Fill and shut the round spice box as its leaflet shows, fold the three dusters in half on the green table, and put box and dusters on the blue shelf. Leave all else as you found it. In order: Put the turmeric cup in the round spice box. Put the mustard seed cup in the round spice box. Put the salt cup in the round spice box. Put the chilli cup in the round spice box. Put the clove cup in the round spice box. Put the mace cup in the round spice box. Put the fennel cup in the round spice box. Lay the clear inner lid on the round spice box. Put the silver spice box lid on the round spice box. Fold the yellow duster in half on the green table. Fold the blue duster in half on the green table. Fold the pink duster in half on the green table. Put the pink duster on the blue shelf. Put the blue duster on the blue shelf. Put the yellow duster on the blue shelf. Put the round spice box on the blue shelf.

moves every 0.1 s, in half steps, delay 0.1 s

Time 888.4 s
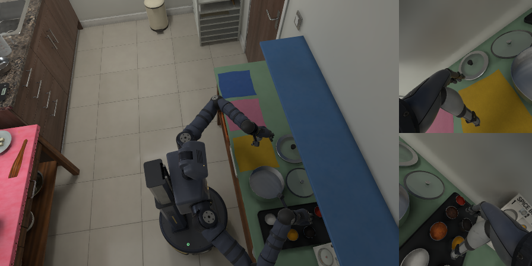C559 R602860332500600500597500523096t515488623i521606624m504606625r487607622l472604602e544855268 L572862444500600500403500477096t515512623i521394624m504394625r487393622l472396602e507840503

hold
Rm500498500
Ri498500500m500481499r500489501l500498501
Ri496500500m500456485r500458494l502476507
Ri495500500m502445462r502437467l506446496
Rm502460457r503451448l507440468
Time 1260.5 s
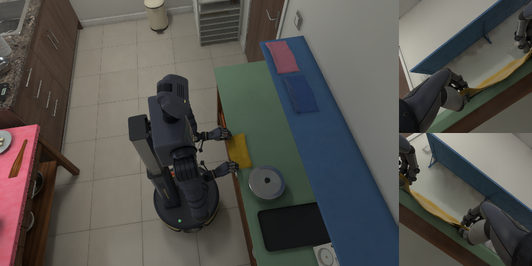C559 R532896421584548525545412517006t517537623i521555623m504561624r488560622l472561609e481851337 L525896470588547501453588503001t517456620i521441624m504440624r488440622l472438609e448841525

R508496500t500512496i500498499l500498500 L500498500t500496499i500504499m500502500r500502500l500502500
R503500500t500506498i499497499m500499500r500498500l500498500 Lt500495499m500503500r500502500l500502500
Rt500500501i500499500m500500501 Li499505499
Rt500498501 Lr500502500l501502500
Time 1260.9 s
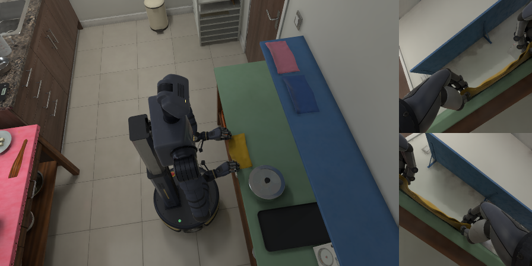C559 R533895421585547525544412517001t516543622i521557624m504561625r488557622l472559609e482851337 L525895470588547501453588503000t517455621i521441624m504442624r488442622l472440609e447841525

Rt500499501r500499500l500499500 Lt500495498i499506498m500502499r500502500
Rt500501500m500499500r500498500l500498500 Lt500494498i500507498m500503499r500502500l500502500
hold
Ri500498500
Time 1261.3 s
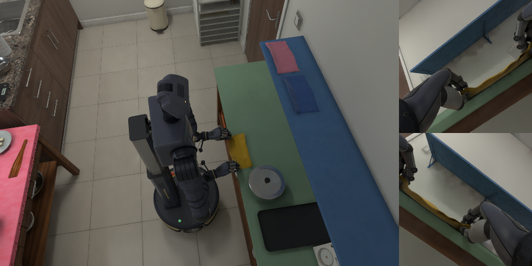C559 R533895421585547525544412517002t516542622i521557624m504560625r488555622l472557609e482851337 L525895470588547501453588503000t516455621i521441625m504443624r488444622l472442609e447841525

Lt500493498i500507498r500501500l500501500
hold
Rm500499499r500499500 Lr500501500
R500498500t500502499i499498499l500499500 L500498500t501492497i499508498m500503500r500501500l500501500
R500496500 Lr500501500
R499496499m500499500 L499496501i499509497r500501500l500501500
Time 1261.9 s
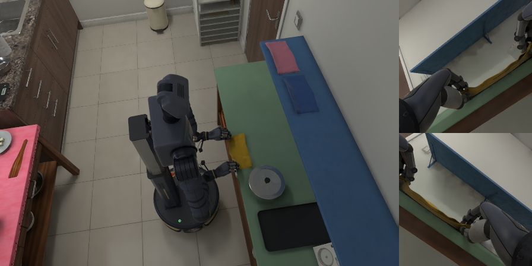C559 R533895421585547525544412517001t515541622i521556625m504559624r488554622l472556609e482850337 L525895470588547501453588503000t516455622i521441625m504444624r488446622l472444609e447841525

Lt501491496i500509497m501503499r500502500l500502500
R499498499 L500496500
R500496500
R500496500 L500496500
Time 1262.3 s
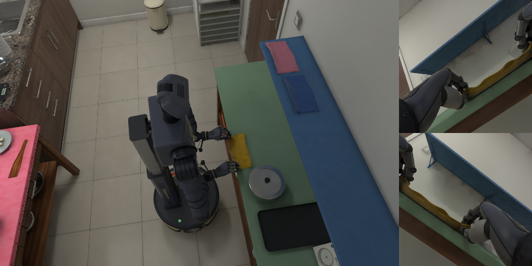C559 R533894421585547525544412517001t515541622i520556624m504559625r488554622l472556609e482850337 L525894470588547501453588503000t516456622i521442625m504444624r488448622l472446609e447841526

R500496500
R500496500 L499496501
R500494500 L500494500
R500490500 L503490500
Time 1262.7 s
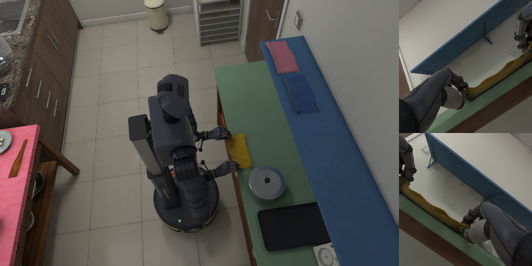C559 R533894421585547525544412517001t515541622i520556624m504559625r488554622l472556609e482850336 L525894471588547501453588503000t517456622i521442625m504445624r488448622l472446609e447840526

R503488500e510494493 L503486500e507492507
R503484500 L503484500
R504480502 L504482502
R504480502 L504480502
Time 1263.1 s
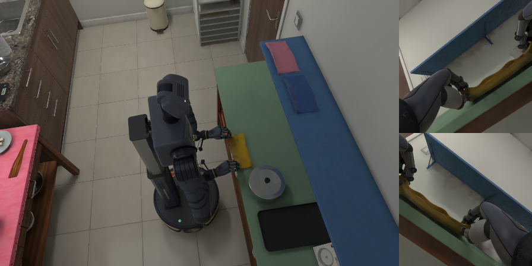C559 R533891421585547525544412517001t515541622i520556624m504559625r488554622l472556609e483849335 L526891471588547501453588503000t517456622i521442625m504445624r488448622l472446609e448839528

R504480499 L504478502
R504480499 L504478499
R506480500 L506480500
R504484502 L504484502
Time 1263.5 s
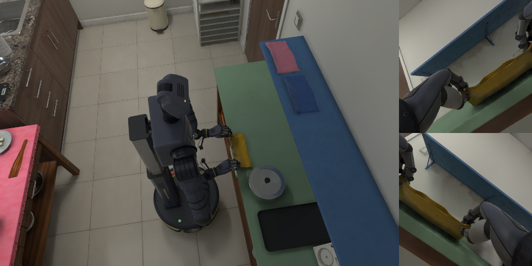C559 R534886421585547525544412517001t515541622i520556624m504559625r488554622l472556609e484848333 L527886471588547501453588503000t517456622i521442625m504445624r488448622l472446609e447837530

R503486500 L501486501
R500490500 L500490500
R500492500 L501492499
hold
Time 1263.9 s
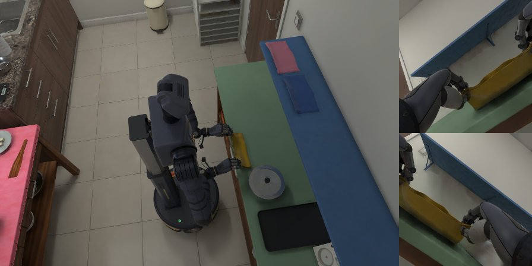C559 R535883421585547525544412517001t515541622i520556624m504559625r488554622l472556609e484848332 L527884471588547501453588503000t517456622i521442625m504445624r488448622l472446609e447836531

hold
hold
R503494500 L501494501
R503488500 L503488500
R506482500 L504482502
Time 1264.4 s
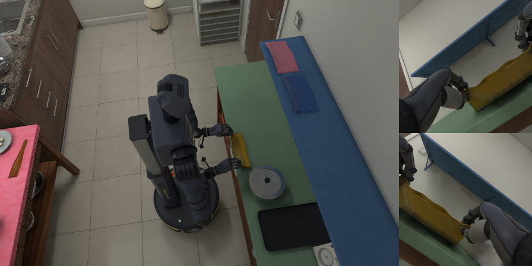C559 R535882421585547525544412517001t515541622i520556624m504559625r488554622l472556609e484847331 L527882471588547501453588503000t517456622i521442625m504445624r488448622l472446609e447836532

R508478500 L507476502
R510470502 L510470502
R510464502 L513464502
R513456502 L513458502
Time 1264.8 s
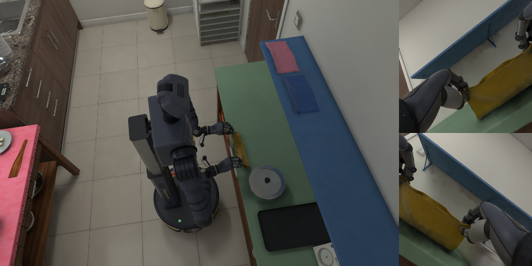C559 R537877421585547525544412517001t515541622i520556624m504559625r488554622l472556609e485846329 L529877471588547501453588503000t517456622i521442625m504445624r488448622l472446609e447833534

R513452502 L513452502
R510448502 L510448502
R508444500 L507444502
R507444499e515490487 L506446500e505480520
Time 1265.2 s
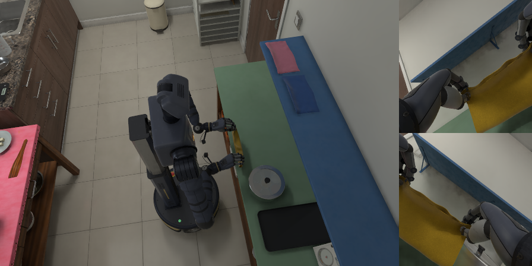C559 R539866422585547525544412517001t515541622i520556624m504559625r488554622l472556609e487844327 L532866472588547501453588503000t517456622i521442625m504445624r488448622l472446609e447829538

R504448502 L504448499
R503454500 L503454500
R503460500 L503460500
R501466501 L503466500
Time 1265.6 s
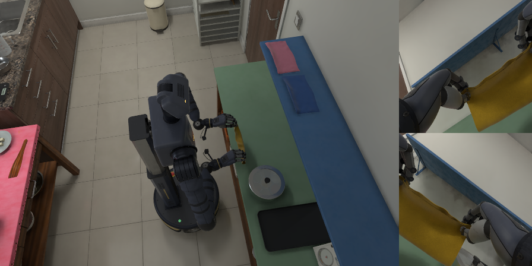C559 R540855422585547525544412517001t515541622i520556624m504559625r488554622l472556609e489843325 L532856472588547501453588503000t517456622i521442625m504445624r488448622l472446609e447826541

R501472501 L501472501
R503478500 L501478501
R501486499 L501486499
R500494500 L500494500
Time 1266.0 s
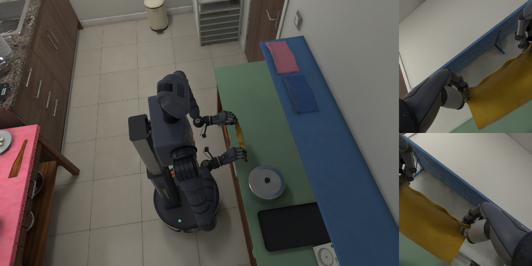C559 R541850422585547525544412517001t515541622i520556624m504559625r488554622l472556609e489843324 L533850472588547501453588503000t517456622i521442625m504445624r488448622l472446609e447824543

R500498500
L500498500
hold
hold
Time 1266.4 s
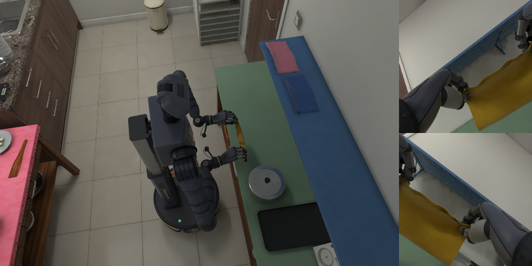C559 R541849422585547525544412517001t515541622i520556624m504559625r488554622l472556609e489843324 L533849472588547501453588503000t517456622i521442625m504445624r488448622l472446609e447824543

R500498500 L500498500
R499488499e504486499 L500490500e503486500
R500474500e504470499 L500476500e503472500
R500462500e501460499 L500462500e501460501
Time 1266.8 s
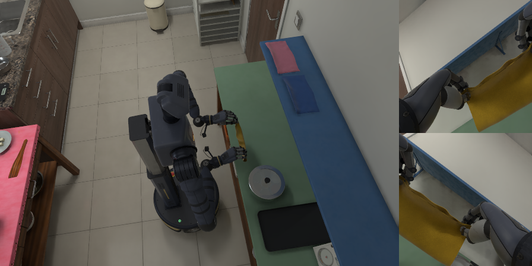C559 R541847422585547525544412517001t515541622i520556624m504559625r488554622l472556609e490840324 L533848472588547501453588503000t517456622i521442625m504445624r488448622l472446609e448821543

R500452500e499458499 L499450499e500456503
R499446499e500456497 L500446500e500454503
R499450499e500456497 L500450500e500456503
R500458500e500458500 L500458500e500458500
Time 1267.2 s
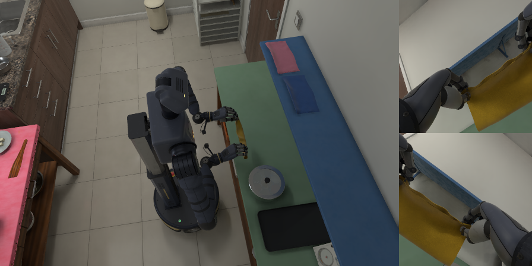C559 R541837422585547525544412517001t515541622i520556624m504559625r488554622l472556609e490830324 L533837472588547501453588503000t517456622i521442625m504445624r488448622l472446609e448812543

R501462501e500458500 L500462500e500458500
R500460500e500458500 L500460500e500458500
R500458500e499458499 L500458500e500458500
R500456500e499458499 L500456500e499458501
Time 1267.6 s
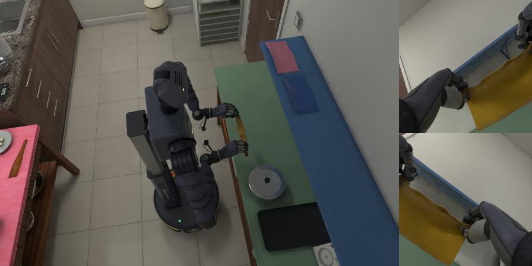C559 R541828422585547525544412517001t515541622i520556624m504559625r488554622l472556609e489821324 L533828472588547501453588503000t517456622i521442625m504445624r488448622l472446609e448802543

R500458500e500458500 L500458500e500458500
R500464500e500458500 L500466500e500460500
R500478500e500466500 L500478500e500470497
hold
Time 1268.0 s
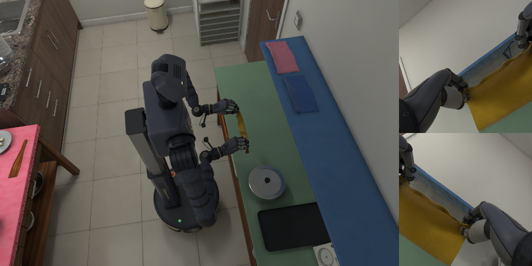C559 R541820422585547525544412517001t515541622i520556624m504559625r488554622l472556609e489813324 L533820472588547501453588503000t517456622i521442625m504445624r488448622l472446609e448794543

hold
hold
hold
hold
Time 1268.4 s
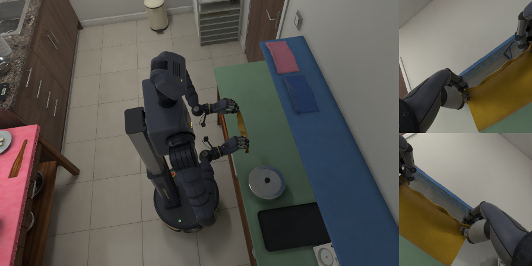C559 R541820422585547525544412517001t515541622i520556624m504559625r488554622l472556609e489812324 L533820472588547501453588503000t517456622i521442625m504445624r488448622l472446609e448794543

R501496499 L501496499
R506492497 L506492497
R511486498 L511486498
R516484497 L516484497
R519480497 L520480495
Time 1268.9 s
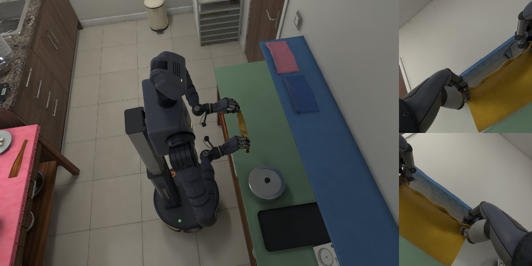C559 R543817421585547525544412517001t515541622i520556624m504559625r488554622l472556609e491812324 L535817472588547501453588503000t517456622i521442625m504445624r488448622l472446609e449794543

R523476496 L523476496
R527470494 L526470496
R530466495 L529466493
R534462493 L536462492
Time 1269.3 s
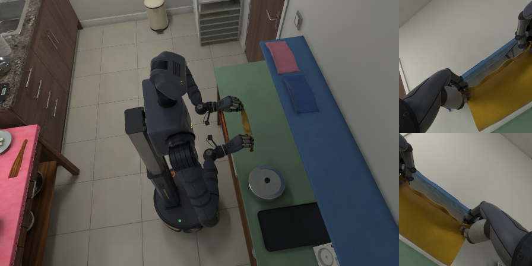C559 R548812420585547525544412517001t515541622i520556624m504559625r488554622l472556609e494810323 L540812470588547501453588503000t517456622i521442625m504445624r488448622l472446609e452794542

R539460492 L540458494
R543454491e533478489 L543454491
R546450491 L544452490
R547448490 L546450491e546496494
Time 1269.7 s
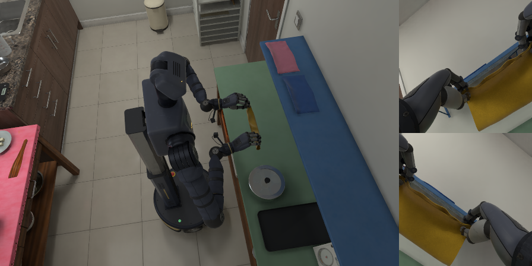C559 R557803419585547525544412517001t515541622i520556624m504559625r488554622l472556609e500806321 L549803469588547501453588503000t517456622i521442625m504445624r488448622l472446609e459795541

R545448487 L544448490
R540446485 L542444487
R538444485 L536442484
R533442483e531468486 L532442482
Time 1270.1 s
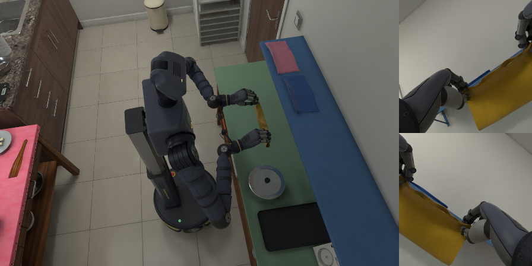C559 R566791416585547525544412517001t515541622i520556624m504559625r488554622l472556609e507801319 L558791466588547501453588503000t517456622i521442625m504445624r488448622l472446609e469795539

R531440480e529464482 L531442480
R525440477e525462480 L527440479
R523440477 L523438477
R520438474 L520436474e558488478
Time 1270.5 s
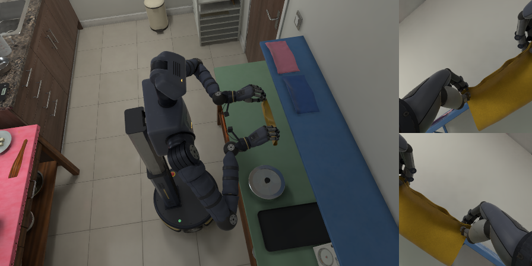C559 R573779412585547525544412517001t515541622i520556624m504559625r488554622l472556609e512793316 L565779462588547501453588503000t517456622i521442625m504445624r488448622l472446609e480793535

R519438473 L517436474e559484476
R517436474 L517438474e558482472
R520438474 L520438474e556482469
R524440473 L524442473e557478468
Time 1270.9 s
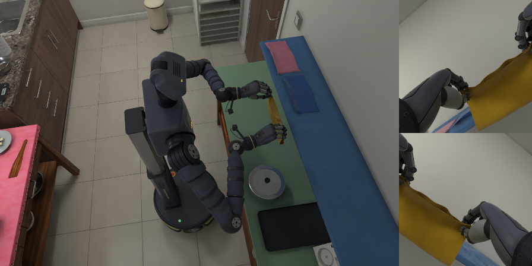C559 R577765406585547525544412517001t515541622i520556624m504559625r488554622l472556609e516784311 L569765456588547501453588503000t517456622i521442625m504445624r488448622l472446609e492790529

R530444470 L528446472
R539452468 L537452469
R546462467501498501500 L546458467
R551472467 L553470466
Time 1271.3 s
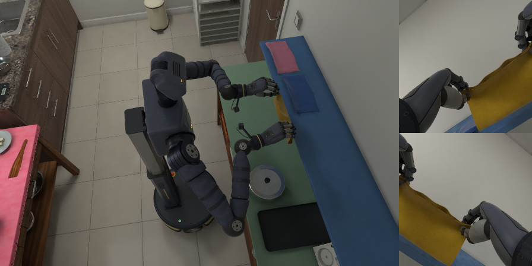C559 R584754400585547525544412517001t515541622i520556624m504559625r488554622l472556609e517775306 L576754450588547501453588503000t517456622i521442625m504445624r488448622l472446609e504785521

R557480468 L557480468500500500500
R560488468e495478488 L558490469e535482464
R561494469e498482491 L560496471
R557498473e500490497 L557498473
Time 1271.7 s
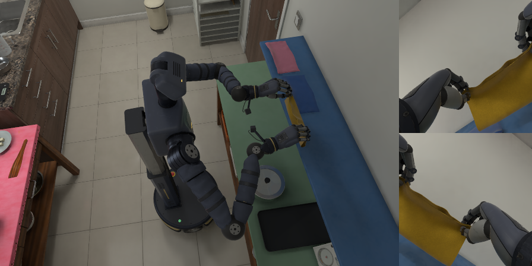C559 R598750392584548526545412517001t515541622i520556624m504559625r488554622l472556609e516770303 L590750442588547501453588503000t517456622i521442625m504445624r488448622l472446609e512782513

R552500475e501494499 L552498475500500500500
R547498477 L547496477
R542498478 L541498480
R535498482 L536498484
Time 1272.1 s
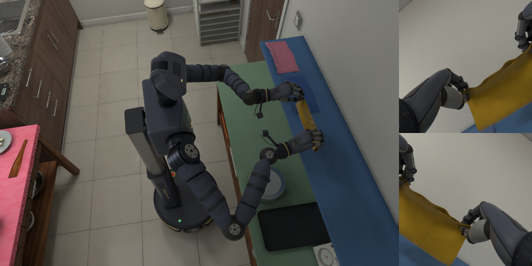C559 R608750387584548526545412517001t515541622i520556624m504559625r488554622l472556609e516769303 L600750437588548502452588503000t517456622i521442625m504445624r488448622l472446609e516779506

R531498486 L531498486
R525498489 L526498487
R520498490 L520500490
R517498492 L515500492
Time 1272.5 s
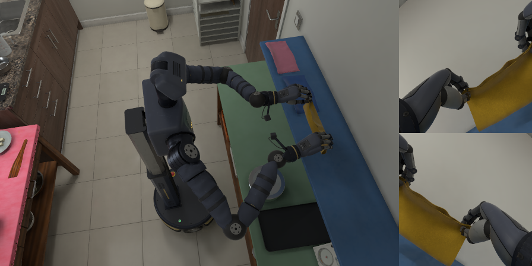C559 R614750384584548526545412517001t515541622i520556624m504559625r488554622l472556609e517769304 L607750434588547502453588503000t517456622i521442625m504445624r488448622l472446609e519778501

R512498495 L509498495
L504498499
hold
L500500500
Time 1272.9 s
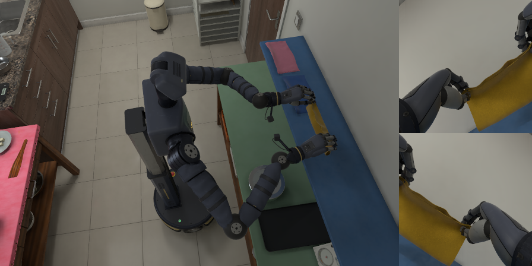C559 R617750383584548526545412517001t515541622i520556624m504559625r488554622l472556609e518769304 L609749433588547501453588503000t517456622i521442625m504445624r488448622l472446609e519778500

hold
R500500500
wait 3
R506500500 L504500502
R513502502 L513502502
R521506503 L523504501
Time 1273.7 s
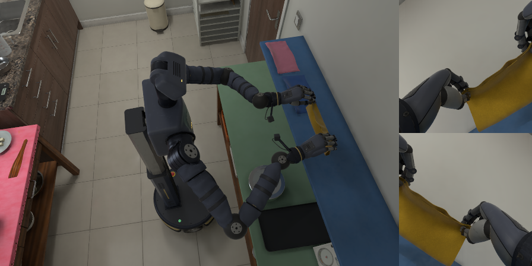C559 R617750383584548526544412517001t515541622i520556624m504559625r488554622l472556609e518769305 L609750433588547502453588503000t517456622i521442625m504445624r488448622l472446609e519778500

R530508503 L530506503e506490495
R538508504 L537508505e507488493
R544508504 L544510504e508490488
R552510504 L552512504e508492482
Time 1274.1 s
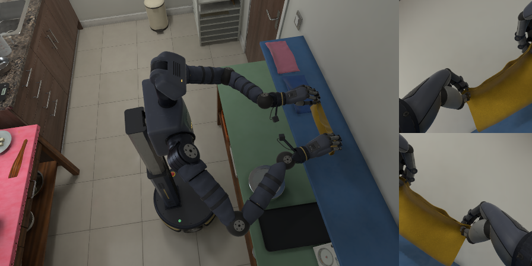C559 R625751384584548526545412517001t515541622i520556624m504559625r488554622l472556609e522771309 L617751434588547502453588503000t517456622i521442625m504445624r488448622l472446609e521776498

R558512505 L558512505e511486479
R561514505 L562514506
R562516506 L560516508
R560518508t501504499i500497499 L560518508
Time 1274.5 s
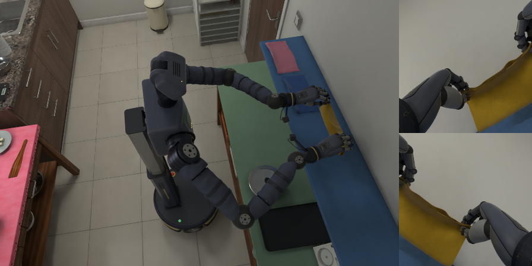C559 R637754385584548526545412517001t515541622i520556624m504559625r488554622l472556609e529773317 L629754435588547502453588503000t517456622i521442625m504445624r488448622l472446609e523773493

R556518509t501506499i500496499m500499500 L558518507
R549518507t501507498i500495499 L549518507
R542516505t501509497i500494498m500498499 L542516505e511476477
R537514505t501511496i500493498m500496499r500499500 L535514506e512468484
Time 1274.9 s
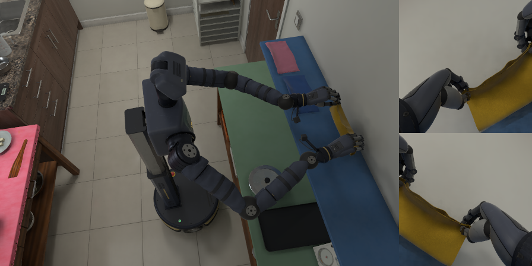C559 R649758386584548526545412517001t516542623i521556625m504559625r488554622l472556609e534775326 L641759436588547501452588503000t517456622i521442625m504445624r488448622l472446609e525770486

R528510504t501506498i500495498m500498499l501499500 L529510506e511468485
R520508504t500502499i500497499 L520510504e508478488
R514506504t500503499 L514506504e505484490
R507502502m500499500 L507502502
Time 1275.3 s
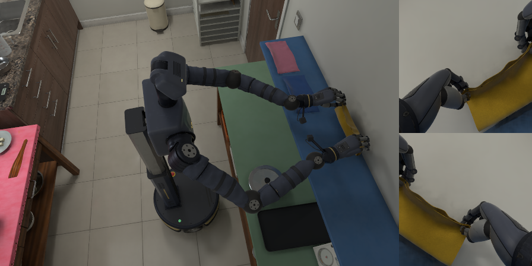C559 R655761387584548526545412517001t516542623i521556625m504559625r488553622l473555609e537775331 L647761437588547502453588503000t517456622i521442625m504445624r488448622l472446609e527764483

hold
R496502498 L496502498
R493504498 L493504498e500496508
R490508498 L489506499e499496514
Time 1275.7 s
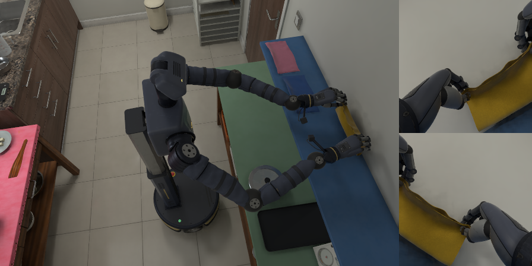C559 R655761387584548526545412517001t516542623i521556625m504559625r488553622l473555609e537776331 L648762437588547501453588503000t517456622i521442625m504445624r488448622l472446609e527764483

R487510498 L486508499e499498517
R485512498 L484514501e498508515
R482514498 L482514498
R478516496 L478516496
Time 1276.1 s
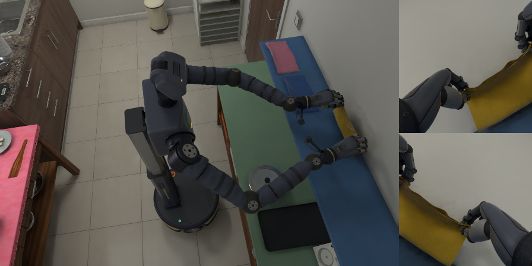C559 R653764387584548526545412517001t516542623i521556625m504559625r488553622l473555609e534779329 L645764437588547502453588503000t517456622i521442625m504445624r488448622l472446609e527765487

R475520496e481518485 L476518497
R473518497e481516485 L475520496
R473518497e481518488 L475518496
R475518496e479518489 L473520497
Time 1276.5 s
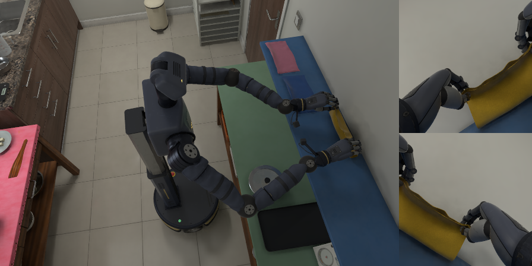C559 R647768386584548526545412517001t515542623i521556625m504559625r488553622l473555609e530783326 L640768436588547501453588503000t517456622i521442625m504445624r488448622l472446609e525769490

R475518496e479518489 L473518497
R473518497e479518489 L475518496
R473518497e481516488 L475518496
R475516496e481514488 L472516496
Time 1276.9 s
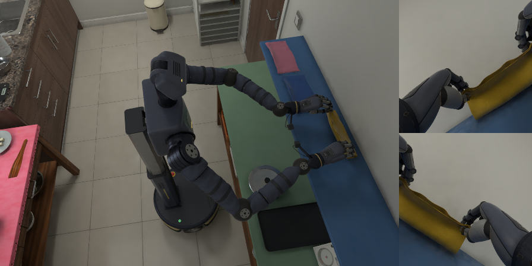C559 R642772385584548526544412517001t515542623i521556625m504559625r488553622l473555609e525787323 L634772435588547501453588503000t517456622i521442625m504445624r488448622l472446609e523773493

R473514494e478514487 L473516497
R472514496e478514487 L473514497
R472516498e478514487 L472514496
R470514497e478514487 L472514496
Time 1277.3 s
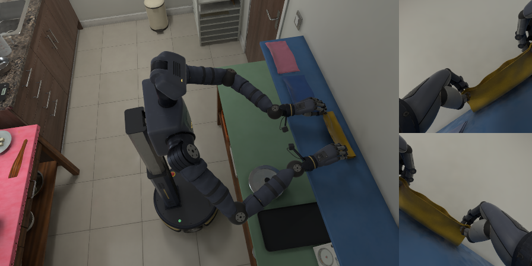C559 R636775384584548526544412517001t515542623i521556625m504559625r488553622l473555609e521790321 L628775434588547501453588503000t517456622i521442625m504445624r488448622l472446609e521776496

R472512496e477512489 L472512496
R472512496e477510489 L471512494
R470512497e478510487 L469512495
R469512495e477510486 L470510497
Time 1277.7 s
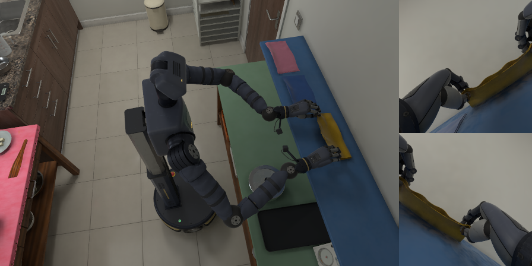C559 R630778383584548526545412517001t515542623i521556625m504559625r488553622l473555609e515792318 L622778433588547501453588503000t517456622i521442625m504445624r488448622l472446609e519779499

R471508494e477508486 L470508497
R471508494e477506486 L469508495
R469508495e477506486 L471508494
R470506497e478506487 L472506496
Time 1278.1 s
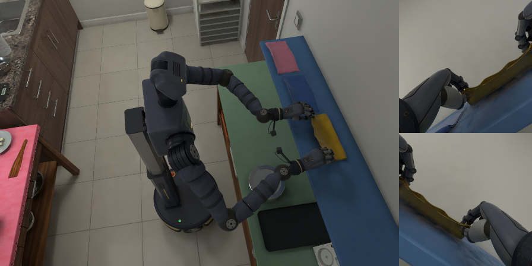C559 R623780382584548526545412517001t515542623i521556625m504559625r488553622l473555609e510794315 L615780432588547501453588503000t517456622i521442625m504445624r488448622l472446609e517782501

R476504497e481504490 L475506496
R480504496e485502492 L479504497
R482504498e488502492 L482504498
R486504499e489502494 L487504498
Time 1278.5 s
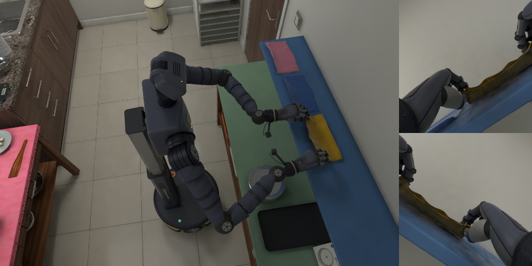C559 R618781381584548526545412517001t515542623i521556625m504559625r488553622l473555609e507795313 L610781431588547501453588503000t517456622i521442625m504445624r488448622l472446609e516783502

R492502500e495500497 L493502498
R496500498e496500498 L496500498
Re499500499 L497500500
hold
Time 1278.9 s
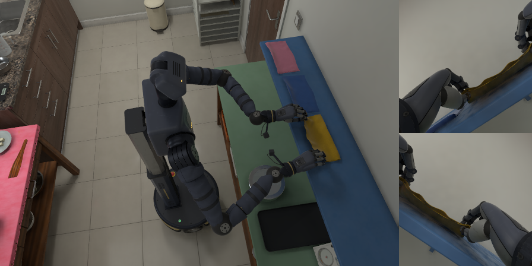C559 R616781381584548526544412517001t515542623i521556625m504559625r488553622l473555609e506795312 L608782431588547501453588503000t517456622i521442625m504445624r488448622l472446609e515784502

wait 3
Rt500501500i500499500m500500499r500502500l499502500 Lt500493497i499507497m500501499r500498500l500498500
R499498501t500493501i500506500m500506500r499509501l499507500 L497498500t499505500i499498499m500494500r500491501l499491501
R497498500t500483501i500513500m500512500r500513500l498515500 Lt499519502i500489500m500488500r500484501l500485500
Rt500481501i500515500m500513501r500516500l500517500 Lt499523503i500486501m500487501r500482500l501483500
